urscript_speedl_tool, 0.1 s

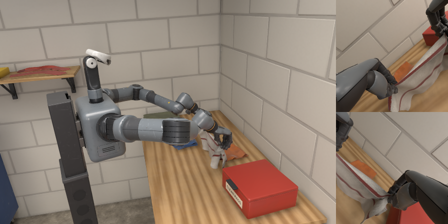R 239 671 1177, 10 99 4, 93 -11 34, 0, tips 15 41 123, 24 53 126, 6 45 123, -13 48 120. L 185 672 1391, 11 99 0, -99 11 -9, 0, tips 16 -35 124, 24 -49 125, 6 -48 125, -13 -48 121. Base. Camera 844, -2 37 93, 100 6 0

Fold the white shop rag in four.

speedl(in_tool([0.000, 0.000, 0.000, 0.00, 0.00, 0.00]), a=5) # right
rq_move(255) # right
set_thumb([0.000, 0.000, 0.000]) # right
set_index([0.000, 0.000, 0.000]) # right
set_middle([0.000, 0.000, 0.000]) # right
set_ring([0.000, 0.000, 0.000]) # right
speedl(in_tool([0.000, 0.000, 0.000, 0.00, 0.00, 0.00]), a=5) # left
rq_move(255) # left
set_thumb([0.000, 0.000, 0.000]) # left
set_index([0.000, 0.000, 0.000]) # left
set_middle([0.000, 0.000, 0.000]) # left
set_ring([0.000, 0.000, 0.000]) # left
set_base([0.000, 0.000, 0.00])
